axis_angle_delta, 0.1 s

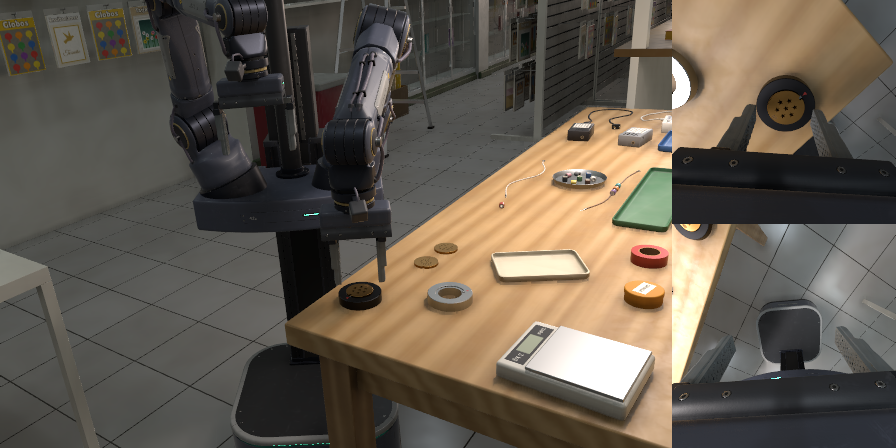R 445 9 236, 0 0 -100, 0 -100 0, 110. L 610 176 47, 0 0 -100, 0 -100 0, 60. Camera 1509 205 495, -93 -6 -37, -3 100 -9

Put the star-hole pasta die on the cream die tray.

right position: 0.0 0.0 0.0; rotation: 0.45 -0.89 -0.04 0.1
left position: 0.0 0.0 -0.2
